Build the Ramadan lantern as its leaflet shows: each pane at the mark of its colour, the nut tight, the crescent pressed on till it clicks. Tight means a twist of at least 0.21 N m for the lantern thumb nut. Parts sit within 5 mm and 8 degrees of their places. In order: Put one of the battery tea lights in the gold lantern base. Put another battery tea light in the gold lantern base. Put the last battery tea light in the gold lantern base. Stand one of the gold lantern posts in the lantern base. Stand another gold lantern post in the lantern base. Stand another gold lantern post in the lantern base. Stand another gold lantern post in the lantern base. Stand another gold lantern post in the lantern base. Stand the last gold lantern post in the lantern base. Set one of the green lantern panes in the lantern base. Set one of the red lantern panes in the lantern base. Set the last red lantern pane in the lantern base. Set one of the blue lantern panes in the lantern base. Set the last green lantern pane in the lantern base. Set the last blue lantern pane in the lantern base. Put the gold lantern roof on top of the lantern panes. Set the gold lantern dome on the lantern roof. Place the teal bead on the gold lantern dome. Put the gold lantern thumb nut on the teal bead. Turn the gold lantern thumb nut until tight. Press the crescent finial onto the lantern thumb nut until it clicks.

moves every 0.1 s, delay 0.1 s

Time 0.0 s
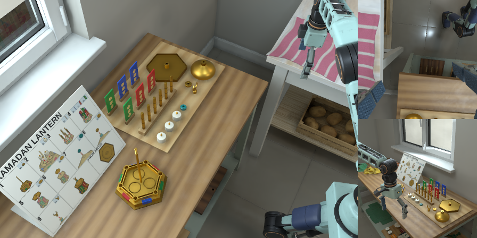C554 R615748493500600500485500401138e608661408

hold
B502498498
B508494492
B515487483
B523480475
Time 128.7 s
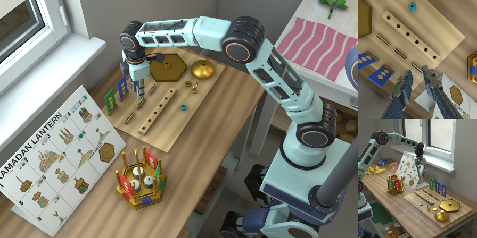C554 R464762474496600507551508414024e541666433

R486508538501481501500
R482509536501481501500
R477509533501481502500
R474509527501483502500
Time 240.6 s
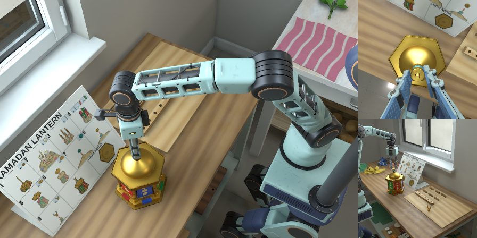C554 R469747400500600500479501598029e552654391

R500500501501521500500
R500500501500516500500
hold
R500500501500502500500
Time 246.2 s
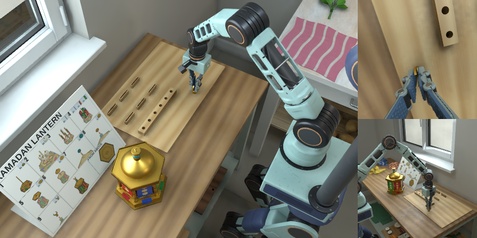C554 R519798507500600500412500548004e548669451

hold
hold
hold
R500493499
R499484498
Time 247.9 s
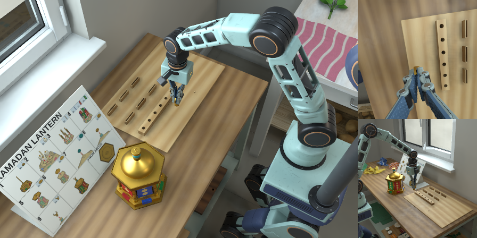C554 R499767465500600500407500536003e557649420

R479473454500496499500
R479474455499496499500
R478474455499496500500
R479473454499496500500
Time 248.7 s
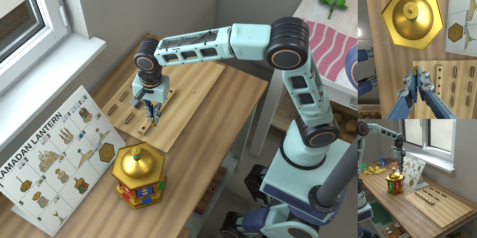C554 R480742423500600501403500524003e561646405

R480478458499497500500
R483483463500497500500
R488492474
R493501485499498501500
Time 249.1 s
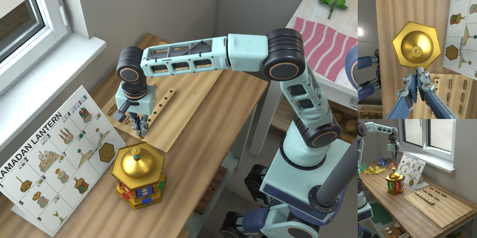C554 R472733406500600501402500520003e557649399

R497503494
hold
R500500500
hold
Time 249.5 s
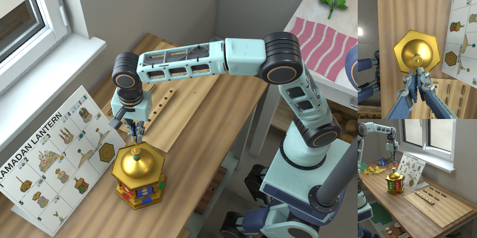C554 R471734403500600500402500518003e557649399

R500500499
R498501496
R495502492
R495504492
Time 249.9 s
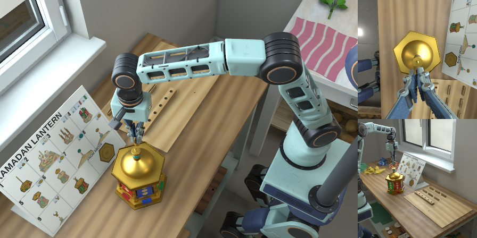C554 R470735401500600500402500518003e556650399

R497505496
R499505499
R500505500
R500505500
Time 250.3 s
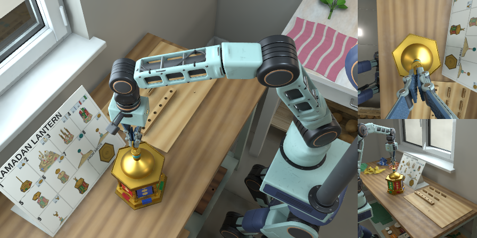C554 R469737400500600500402500518003e555651398

R500505500
R500503500
hold
hold
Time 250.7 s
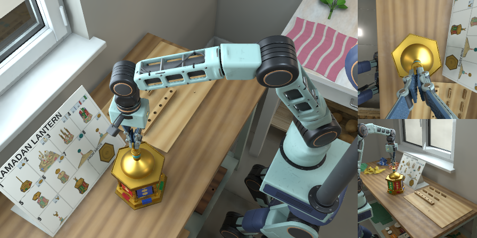C554 R469738400500600500402500518003e555651398

R500502500
R500505500
R500508500
R500510500
R500512500
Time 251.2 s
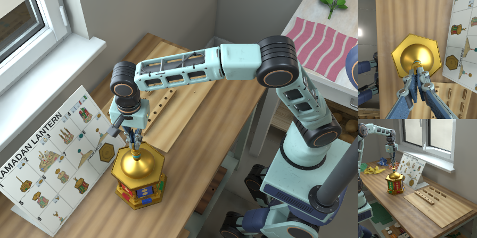C554 R469739400499600500402499518003e555651398

R499514500
R499514501
hold
R499511500
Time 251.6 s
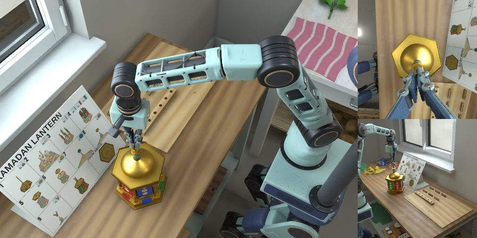C554 R469739400499600500402499518003e555651398

R499508500
R499504501
R499500501
R499498501
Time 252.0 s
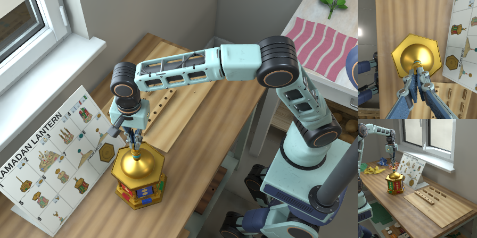C554 R469739400500600500402500518003e555651398

R499496500
hold
hold
R499496501500500500518
hold
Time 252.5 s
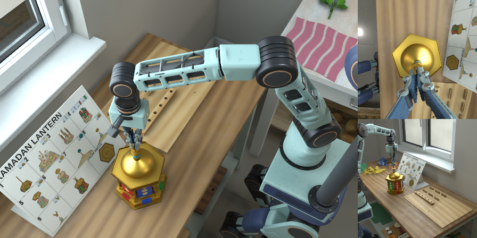C554 R469739400500600500402500518003e555651398

hold
hold
hold
hold
R501495499
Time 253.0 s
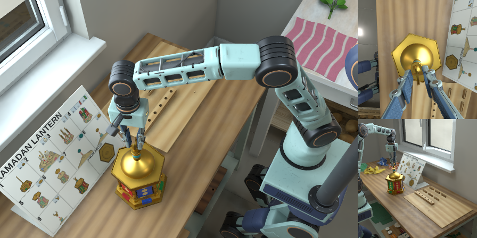C554 R469738400500600500402500518024e555651398

R500486499
R500476500
R501470501
R509471501500500500540
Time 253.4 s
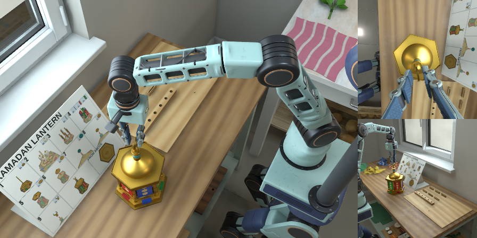C554 R469731400500600500402500518024e556650399

R522477501500500500540
R536485502500500500540
R545489503500500500540
R547492503500500499540
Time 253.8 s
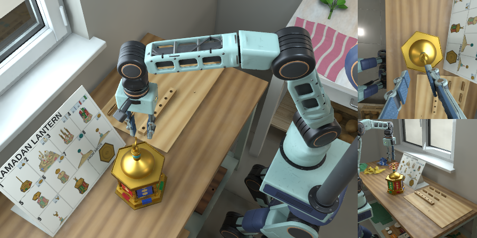C554 R480722401499600500402499518051e571643401

R542494502500500499540
R533497501500500499540
R523498501500500499540
R512499501500500499538
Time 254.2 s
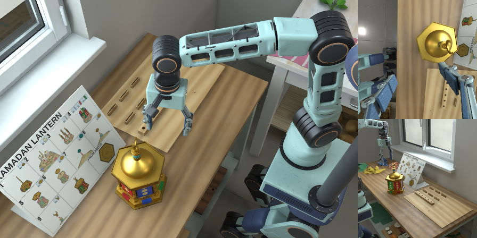C554 R497720402499600500402499518108e585638405

R504499500
R501500500
hold
hold
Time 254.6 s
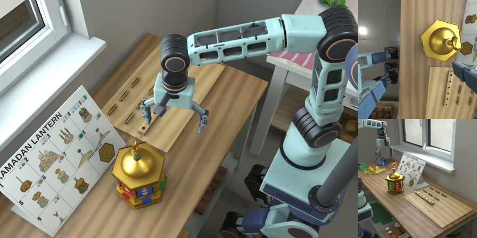C554 R499719402500600500402500518138e586638405

hold
hold
hold
hold
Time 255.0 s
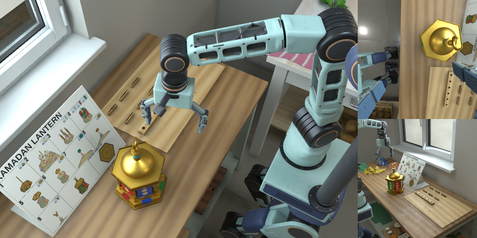C554 R499719402500600500402500518138e586638405

hold
hold
hold
hold
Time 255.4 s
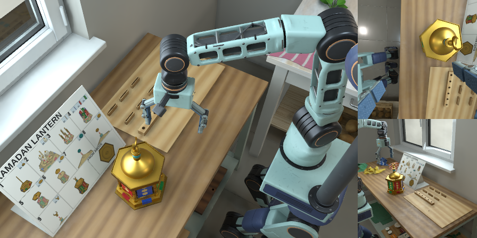C554 R499719402500600500402500518138e586638405

done
